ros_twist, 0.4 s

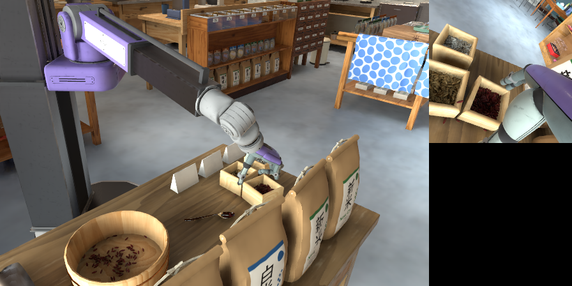R 616 -492 772, -8 4 -100, 92 39 -6, 93, tips 15 -10 122, 24 104 119, 6 105 123, -9 31 78, -18 32 70. Camera 441 -1275 1300, 5 88 -47, 100 -4 3

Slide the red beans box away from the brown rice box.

twist: {linear: {x: 0.038, y: 0.024, z: -0.006}, angular: {x: -0.06, y: -0.17, z: 0.35}}
gripper: {position: 0.093}
thumb: {thumb_x: 0.000, thumb_y: 0.000, thumb_z: 0.000}
index: {index_x: 0.000, index_y: 0.000, index_z: 0.000}
middle: {middle_x: 0.000, middle_y: 0.000, middle_z: 0.000}
ring: {ring_x: 0.000, ring_y: 0.000, ring_z: 0.000}
little: {little_x: 0.000, little_y: 0.000, little_z: 0.000}
